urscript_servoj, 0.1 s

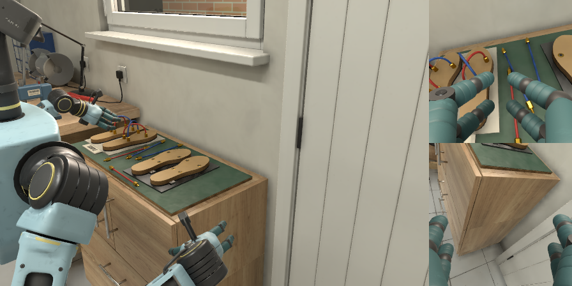R joints -40 18 34 141 -93 72 -173, 339 -233 70, 55 68 -48, 83 -41 38, 112, tips 19 -66 131, 19 66 131, -19 66 131, -19 -66 131. L joints -20 49 37 124 51 -62 86, 495 468 162, 84 8 -54, -5 -97 -22, 14, tips 19 15 131, 19 -15 131, -19 -15 131, -19 15 131. Torso joints 626. Base. Camera -99 -772 599, 62 69 -37, 74 -67 -1
servoj([-0.6954, 0.3104, 0.5993, 2.4530, -1.6293, 1.2647, -3.0133]) # right
rq_move(0) # right
set_thumb([0.019, -0.066, 0.131]) # right
set_index([0.019, 0.066, 0.131]) # right
set_middle([-0.019, 0.066, 0.131]) # right
set_ring([-0.019, -0.066, 0.131]) # right
servoj([-0.3499, 0.8528, 0.6507, 2.1610, 0.8823, -1.0736, 1.4993]) # left
rq_move(224) # left
set_thumb([0.019, 0.015, 0.131]) # left
set_index([0.019, -0.015, 0.131]) # left
set_middle([-0.019, -0.015, 0.131]) # left
set_ring([-0.019, 0.015, 0.131]) # left
set_torso([0.626])
set_base([0.000, 0.000, 0.0000])

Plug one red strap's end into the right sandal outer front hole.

servoj([-0.6951, 0.3109, 0.5998, 2.4541, -1.6294, 1.2648, -3.0118]) # right
servoj([-0.3865, 0.8372, 0.6934, 2.1377, 1.0092, -1.2038, 1.6089]) # left
rq_move(225) # left
set_base([0.000, 0.000, 0.0001])
